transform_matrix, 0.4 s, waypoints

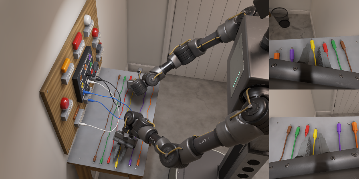R 589 -238 899, 22 -73 -64, -96 -29 0, 23. L 576 266 898, 23 73 -65, 95 -30 0, 23. Base. Camera 389 861 2198, 11 -62 -78, -98 -20 1
right matrix: 0.187 -0.956 0.224 0.589 -0.617 -0.292 -0.731 -0.238 0.764 -0.001 -0.645 0.899; gripper: 0.023
left matrix: 0.194 0.954 0.227 0.576 0.615 -0.299 0.729 0.266 0.764 -0.002 -0.645 0.898; gripper: 0.023
base: 0.000 0.000 0.000

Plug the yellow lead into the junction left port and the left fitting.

right matrix: 0.186 -0.954 0.235 0.594 -0.616 -0.300 -0.728 -0.258 0.765 -0.009 -0.644 0.877
left matrix: 0.168 0.966 0.199 0.579 0.622 -0.260 0.738 0.283 0.765 0.000 -0.644 0.876
